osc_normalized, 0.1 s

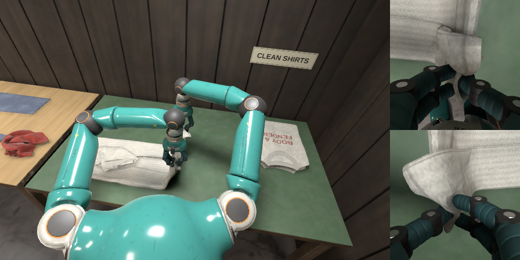R 552 -119 978, -1 0 -100, 24 97 0, 0, tips 0 -10 145, 12 5 146, -12 5 146. L 352 -67 978, 0 2 -100, -24 -97 -2, 1, tips 0 13 145, 12 -5 147, -12 -6 147. Base. Camera -159 -53 1652, 71 -13 -69, -13 -99 5

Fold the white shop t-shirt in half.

[0.000, 0.000, 0.000, 0.000, 0.000, 0.000, 1.00, 0.000, 0.000, 0.000, 0.000, 0.000, 0.000, 0.000, 0.000, 0.000, 0.000, 0.000, 0.000, 0.000, 0.000, 0.000, 1.00, 0.000, 0.000, 0.000, 0.000, 0.000, 0.000, 0.000, 0.000, 0.000, 0.006, 0.020, 0.000]
